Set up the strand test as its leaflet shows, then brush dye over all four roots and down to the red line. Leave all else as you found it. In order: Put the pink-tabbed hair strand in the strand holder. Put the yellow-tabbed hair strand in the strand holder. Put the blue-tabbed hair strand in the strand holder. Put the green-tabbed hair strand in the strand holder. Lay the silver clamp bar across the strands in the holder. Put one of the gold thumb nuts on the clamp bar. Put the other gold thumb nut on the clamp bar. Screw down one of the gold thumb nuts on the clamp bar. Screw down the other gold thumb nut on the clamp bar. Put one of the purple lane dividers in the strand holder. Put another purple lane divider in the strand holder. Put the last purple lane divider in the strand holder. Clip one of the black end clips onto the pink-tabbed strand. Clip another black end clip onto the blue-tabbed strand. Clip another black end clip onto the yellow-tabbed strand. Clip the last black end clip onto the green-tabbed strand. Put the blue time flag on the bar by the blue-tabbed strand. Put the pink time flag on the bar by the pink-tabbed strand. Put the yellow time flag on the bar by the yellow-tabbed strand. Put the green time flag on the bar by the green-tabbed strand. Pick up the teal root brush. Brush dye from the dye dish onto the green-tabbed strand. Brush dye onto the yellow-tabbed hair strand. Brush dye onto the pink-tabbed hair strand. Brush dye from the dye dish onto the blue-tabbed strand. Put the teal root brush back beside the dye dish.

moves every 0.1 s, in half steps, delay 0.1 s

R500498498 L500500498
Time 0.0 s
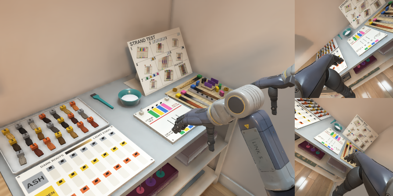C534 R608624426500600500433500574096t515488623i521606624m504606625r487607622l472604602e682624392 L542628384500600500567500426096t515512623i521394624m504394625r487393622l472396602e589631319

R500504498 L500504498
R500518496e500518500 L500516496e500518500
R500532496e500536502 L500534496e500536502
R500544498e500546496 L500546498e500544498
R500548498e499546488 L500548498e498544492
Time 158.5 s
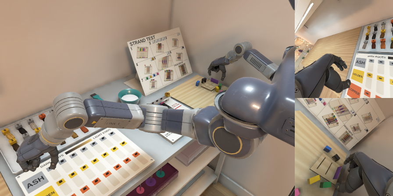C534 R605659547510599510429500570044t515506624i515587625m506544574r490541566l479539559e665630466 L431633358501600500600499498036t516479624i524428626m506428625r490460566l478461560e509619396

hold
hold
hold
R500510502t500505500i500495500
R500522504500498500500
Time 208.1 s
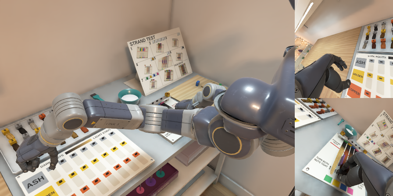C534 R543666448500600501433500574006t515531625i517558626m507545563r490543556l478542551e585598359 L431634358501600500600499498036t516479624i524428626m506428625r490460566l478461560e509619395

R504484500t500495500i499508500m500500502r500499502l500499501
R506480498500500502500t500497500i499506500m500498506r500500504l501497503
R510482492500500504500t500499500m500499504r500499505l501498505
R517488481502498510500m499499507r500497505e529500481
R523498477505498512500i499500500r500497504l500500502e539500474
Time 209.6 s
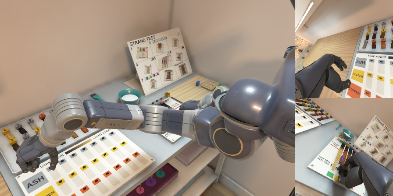C534 R546663444491600504433491573012t515528624i515566625m506543574r490540566l478539559e592596354 L431634358501600500600499498036t516479624i524428626m506428625r490460566l478461560e509619396

R494490508498500494500
R489492515500500492500
R485500519500500492500
R491514512
R498520504
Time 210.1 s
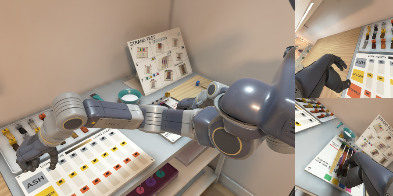C534 R543663448497600502432496573012t515528624i515566626m506543574r490540566l478539559e585594358 L431634358501600500600499498036t516479624i524428626m506428625r490460566l478461560e509619396

R504514500500502500500
R504504498
hold
hold
R502500500t500505500i501494500
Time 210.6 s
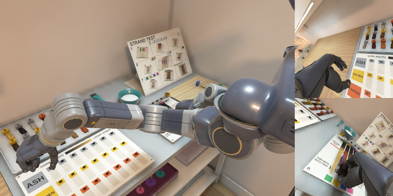C534 R543665448498600502433497574012t515528624i515566626m506543574r490540566l478539559e585595358 L431634358501600500600499498036t516479624i524428626m506428625r490460566l478461560e509619396

R502502500i501493500
Rt500505500i501493500
Rt500505500i501493500
Rt500505500i500498500
Rt500501500i500497499
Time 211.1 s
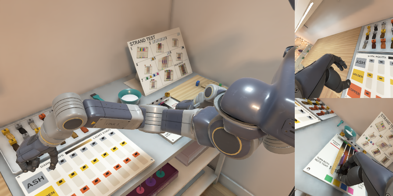C534 R543665448498600502433497574003t515534625i516560627m506543574r490540566l478539559e585595358 L431634358501600500600499498036t516479624i524428626m506428625r490460566l478461560e509619396

R504498500t500506498i501490497m500500499r500501499l501500500
R502496500t501513495i503484494m500500497r500500497l501500497
R502494500t501517493i503480492
Rm500500497r500500497
R504492500t501517494i503481493m500500497r500500497l501501498
R504492500m500500497r500500497l501501498
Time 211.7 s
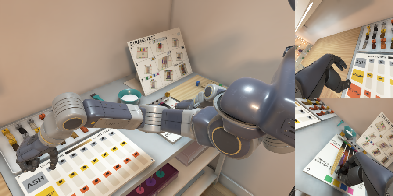C534 R543665448498600502433497574001t515535624i516558626m506544570r490540562l479539556e585594358 L430634358501600500600499498036t516479624i524428626m506428625r490460566l478461560e509619396

Rm500500497r500500497l500501498
hold
Rt501513496i502485495m500500498r500500498l500500499
R504496500t500504499i500495499m500500501r500500501
R504500500t500499500i500501500l501500501
Rt500498500i500502500
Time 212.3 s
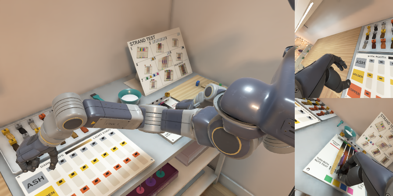C534 R543665448497600502433496574003t515533624i516559627m506544568r491540560l479540554e585595358 L431634358501600500600499498036t516479624i524428626m506428625r490460566l478461560e509619396

Rt500497500i500503500
R502496500t500496500i500504500
R502492500t500491500i499511499m500500502r500500502l500499502
R508478504t500493500i499509499l500499503e494484502
R519466511m500500502r500500502l500499504e490482506
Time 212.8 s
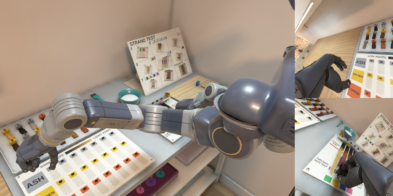C534 R544663448498600502433497574016t515525624i515569626m506544570r491540563l479539556e585593358 L431634358501600500600499498036t516479624i524428626m506428625r490460566l478461560e509619396

R537464528500498500500i500501500m500500502r500500502l500500502e481496515
R558470547500498498500m500500502l500500502
R577482565500498498500m500500502r499500502
R589494574500498498500m500500502
R594498578502498498500m500500502e434564593
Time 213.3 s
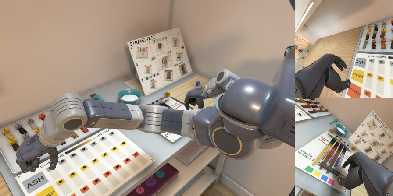C534 R560656462499600503432498573018t515524624i515570626m506544573r490540565l479539559e575601368 L431634358501600500600499498036t516479624i524428626m506428625r490460566l478461560e509619396

R594500576e435560615
R594500576500498498500e442562637
R596500576e457558654
R596502576500498498500e475552661
R596500578e495546664
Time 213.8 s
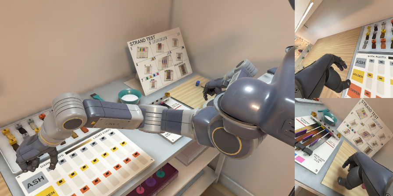C534 R586656484501600504430498571018t515524624i515570626m506544574r490540565l479539560e561617407 L430634358501600500600499498036t516479624i524428626m506428625r490460566l478461560e509619395

R596500578500498498500e513538662
R596500578e531528653
R596500576502500498500e546520640
R596500576502500498500e556512626
R589504570502500498500e559504605
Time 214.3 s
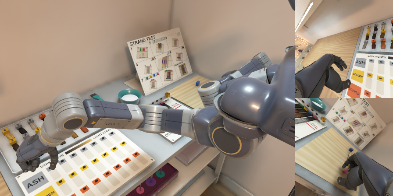C534 R612657506503600504429500570018t515524624i515570626m506544574r490540565l479539560e571625448 L431634358501600500600499498036t516479624i524428626m506428625r490460566l478461560e509619395

R579510560502500498500e556500584
R556516544502500498500
R533518527
R515512511
hold
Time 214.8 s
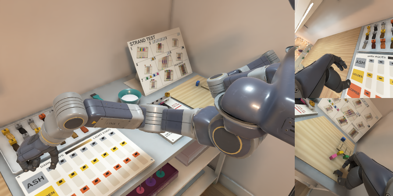C534 R625661517504600505428500570018t515524624i515570626m506544574r490540565l479539560e582625462 L431633358501600500600499498036t516479624i524428626m506428625r490460566l478461560e509619395

hold
R502498498
R502500498t500504500i500494500
R500512498t500505500
R500522498t500505500i500493500
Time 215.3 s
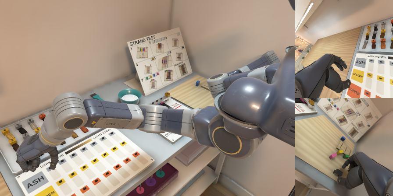C534 R625662517505600505429500570013t515527624i515566626m506544574r490540565l479539560e582626461 L431633358501600500600499498036t516479624i524428626m506428625r490460566l478461560e509619395

R500522500t500505500i500493500
R500514500t500504500i501493500
R500506498t500504500i501493500
Rt500504500i501493500
Rt500501500i500496499
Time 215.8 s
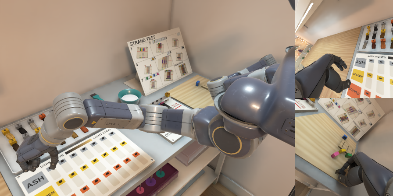C534 R625665517505600505429500570004t515532625i516558627m506544574r490540565l479539560e582627459 L431634358501600500600499498036t516479624i524428626m506428625r490460566l478461560e509619395

Rt500507497i501491496m500500499r500501499l500500499
Rt501514495i502486494m500500497r500500497l500500497
Rt502519494i503483493l501500497
Rm500500497r500500497
R500496498m500500497r500500497l501501498
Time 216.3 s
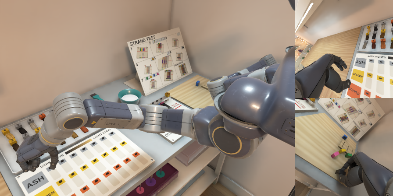C534 R625665517505600505429500570002t515533624i516556626m506544571r490540562l479539557e582627459 L431634358501600500600499498036t516479624i524428626m506428625r490460566l478461560e509619395

R492482490m500500497l501500498
R479466479m500500497r500500497l500500498e475486485
R458452460m500500497r500501497l500500498e458482466
R437446445e447484442
R423464433m500500497r500501498l500501498e440494411
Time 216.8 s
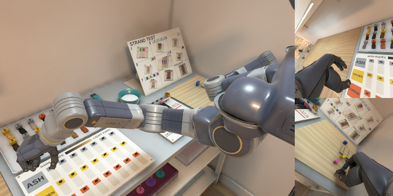C534 R615656509505600505429500570002t515533624i516556626m507544567r490541558l479540554e574624452 L431633358501600500600499498036t516479624i524428626m506428625r490460566l478461560e509619395

R415486426500502500500e445496382
R414496424m500500497r500501498l500501498e452492364
R414498424e465486353
R412500424e481478343
R412500424498500500500m500501499r500502499l500501499e499472338
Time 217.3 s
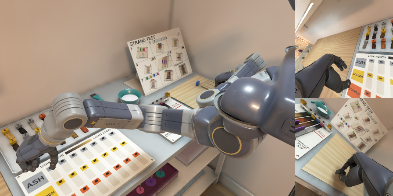C534 R591654488505600505430500571002t515533624i516556626m507544563r490542556l478541551e563621413 L431634358501600500600499498036t516479624i524428626m506428625r490460566l478461560e509619395

R412500424e519464339
R412500424500500500500e539458344
R412500424e554454357
R412500424500500500500
R412500424
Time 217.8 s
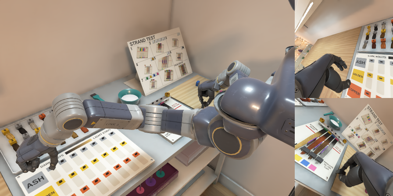C534 R566654466506600505430500572003t515533624i516556626m507545563r490543555l478542551e574609372 L431634358501600500600499498036t516479624i524428626m506428625r490460566l478461560e509619395

R413498426
R413498426e553448440
R417500428500502502500
R429502437
R446504450
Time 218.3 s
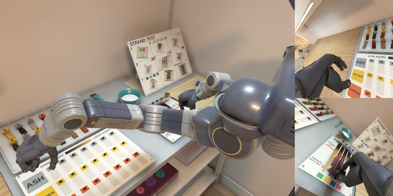C534 R543654447505600505431500572003t515533624i516556626m507545563r490543555l478542551e589598356 L431634358501600500600499498036t516479624i524428626m506428625r490460566l478461560e509619396

R467518469
R485532487
R498532496
R502524500
R504514500
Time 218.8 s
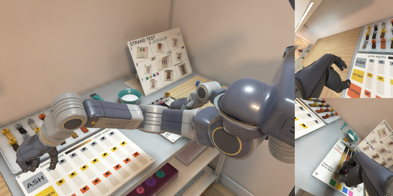C534 R538661442505600505431500572003t515533624i516556626m507545563r490543555l478542551e592601355 L431634358501600500600499498036t516479624i524428626m506428625r490460566l478461560e509619396

hold
hold
hold
R502500502500502500500
R502500504500504500500
R500500504500506502500t503517494
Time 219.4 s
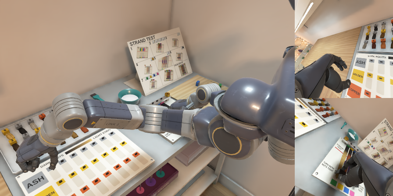C534 R538662443505600505432500573003t515533624i516556626m507545563r490543555l478542551e591601355 L431634358501600500600499498036t516479624i524428626m506428625r490460566l478461560e509619396

R500502502500506502500
R502506502
R504510502e494500504
R504512500
R502512500
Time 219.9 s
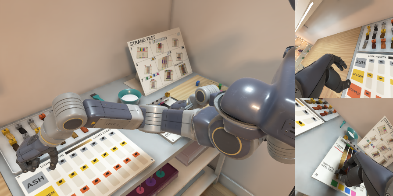C534 R537664443505600505434499575003t515533624i516556626m507545563r490543555l478542551e591601355 L431634358501600500600499498036t516479624i524428626m506428625r490460566l478461560e509619396

hold
hold
hold
Re506520502
Re520554507
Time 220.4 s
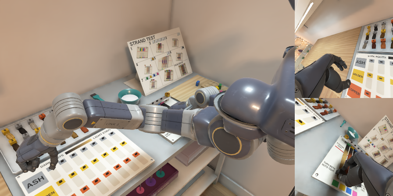C534 R537665443505600505434499575003t515533624i516556626m507545563r490543555l478542551e592603356 L431634358501600500600499498036t516479624i524428626m506428625r490460566l478461560e509619396

Re529576513
Re531582521
Re531582529
Re532580535
Re530576541
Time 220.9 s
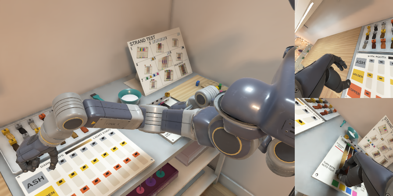C534 R537665443505600505434499575003t515533624i516556626m507545563r490543555l478542551e601626362 L431634358501600500600499498036t516479624i524428626m506428625r490460566l478461560e509619396

Re528570547
Re526566553
Re525562557
Re521556559
Re519550563
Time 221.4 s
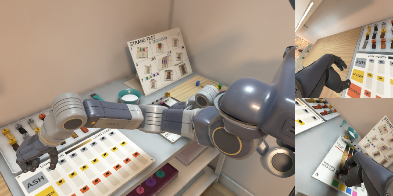C534 R537665443505600505434499575003t515533624i516556626m507545563r490543555l478542551e609644376 L431634358501600500600499498036t516479624i524428626m506428625r490460566l478461560e509619396

Re517544565
Re515538563
Re513532561
Re511526558
Re508520554
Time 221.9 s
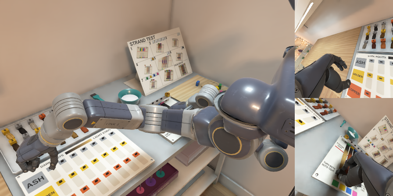C534 R537665443505600505434499575003t515533624i516556626m507545563r490543555l478542551e614654394 L431634358501600500600499498036t516479624i524428626m506428625r490460566l478461560e509619395

Re506516548
Re504512544
Re504510540
R502500500t502512497i502488496e503508532
R502504500t501503499i501496499e503504520
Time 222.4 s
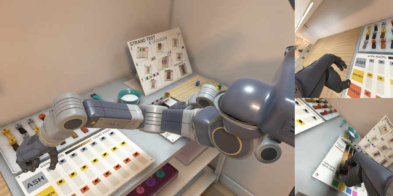C534 R537665443505600505434499575003t515533624i516557626m507545563r490543555l478542551e616658406 L431634358501600500600499498036t516479624i524428626m506428625r490460566l478461560e509619395

R502506500t500499500i500501500
Rt500498500i500502500
R502498500t500497500i499503500
R502492500t500496500i499505500m500500501
R504484500t500495500i499508499m500500502r500499502l500499501
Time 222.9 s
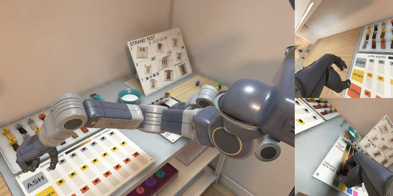C534 R537665443505600505434499575008t515529624i515560626m507545563r490543555l478542551e616658406 L431634358501600500600499498036t516479624i524428626m506428625r490460566l478461560e509619395

R506480496498500504500t500498500m500499507r500498506l501498505
R510482492498500508500t500501500i500504500m500499504r500496506l501498504
R521490483499500514500i500501500m499499507r500498506l501498506
R527498479497500518500t500501500m499500505r500500504
R517510485497498512500m500500505r500501503l500500504
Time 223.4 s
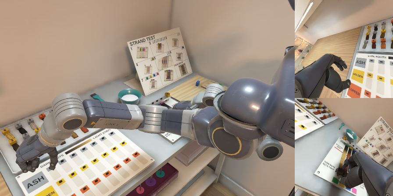C534 R541662440495600503434494575012t515528624i515566625m506543571r490540563l479539557e623659411 L431634358501600500600499498036t516479624i524428626m506428625r490460566l478461560e509619395

R506522496r500500502l500500502
R502524500500500500500m500500502r500500502
R502528498
hold
Ri500500501
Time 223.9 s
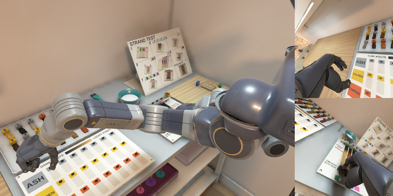C534 R541664439490599504434490575012t515528624i515566624m506544574r490540566l478539559e628660414 L431633358501600500600499498036t516479624i524428626m506428625r490460566l478461560e509619395

hold
Ri500500502
R504522498
R504510498
R502498500
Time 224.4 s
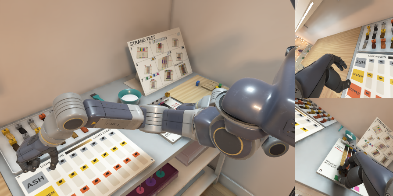C534 R541663439491600504434491575012t515528624i515566626m506544574r490540566l478539559e627660414 L431634358501600500600499498036t516479624i524428626m506428625r490460566l478461560e509619395

R498494506
R492492510498500494500
R489494515500500492500i500500499
R487502517500500492500
R492512510
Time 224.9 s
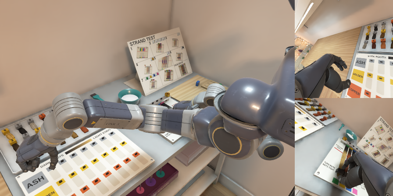C534 R538663442497600502434496575011t515528624i515565626m506544574r490540566l478539559e619659408 L431633358501600500600499498036t516479624i524428626m506428625r490460566l478461560e509619395

R498518504
R502514502
R504504500
hold
hold
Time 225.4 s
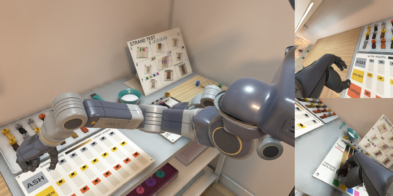C534 R538665442498600502433497575012t515528624i515566625m506544574r490540566l478539559e620659409 L431634358501600500600499498036t516479624i524428626m506428625r490460566l478461560e509619395

R502500500t500504500i500495500
R502502500
Rt500504500i500495500
Rt500504500i501495500
Rt500504500i501495500
Rt500504500i500499500
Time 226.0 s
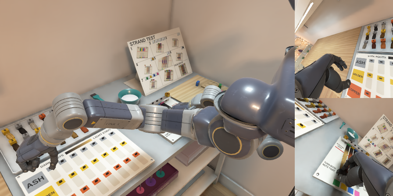C534 R538666443498600502434497575004t515533624i516560626m506544574r490540566l478539559e621659410 L431634358501600500600499498036t516479624i524428626m506428625r490460566l478461560e509619395

R502498500t500503499i500495498
R502496500t501509497i502489496m500500497r500500498l500501498
R502494500t501515494i503483493r500500497l501500497
Rt501516494i503483493m500500497l501501497
R502492498t501516494m500500497r500500497l501501498
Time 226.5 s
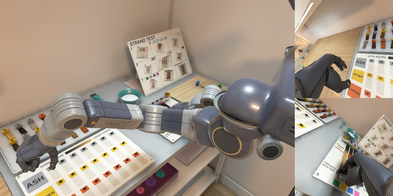C534 R538665443498600502434497575002t515534624i516558625m506544572r490540564l479539557e620659409 L430634358501600500600499498036t516479624i524428626m506428625r490460566l478461560e509619396

Rm500500497r500500497l501500498
Ri503483494m500500497l500500498
Rm500500497r499500497l500500498
Rt501512496i502487496r500500498
R504496500t500504499i500496498m500500501r500500501l501500500
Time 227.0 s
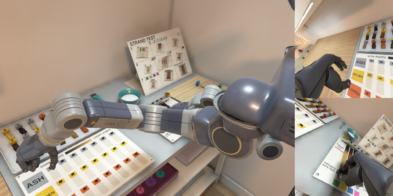C534 R538665443498600502434497575002t515534624i516558626m506544568r490540560l479540554e620659409 L431634358501600500600499498036t516479624i524428626m506428625r490460566l478461560e509619396

R504500500t500499500i500501499l501500501
Rt500498500i500502499
Rt500497500i500503500l500500501
R502498500t500496500i499504500
R502492502t500492500i499509500m500500502r500500502l500500502
